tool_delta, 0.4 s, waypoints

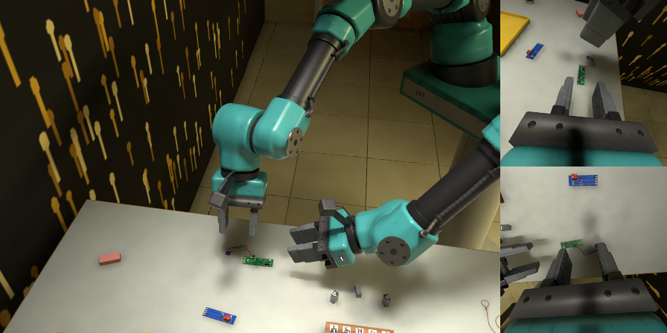R -41 690 620, -6 94 -34, -99 -1 15, 45. L 71 726 599, -90 40 14, 16 0 99, 34. Camera 793, -2 66 75, 100 3 0

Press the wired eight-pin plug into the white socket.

done
